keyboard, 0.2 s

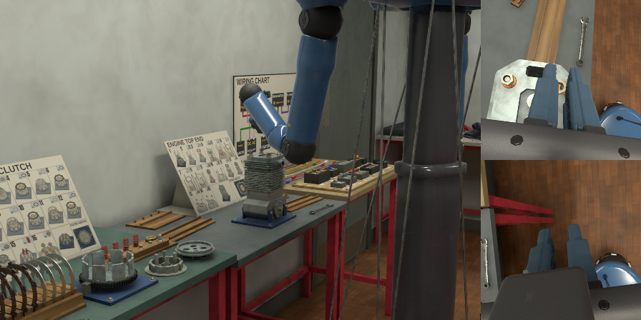R 653 286 2146, 7 86 51, 89 18 -42, 17. L 121 277 2115, 39 71 58, 83 -1 -56, 12. Base. Camera 1349, 0 17 99, 100 0 0

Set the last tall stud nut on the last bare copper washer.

L> d11 f12 w2 e3 x12
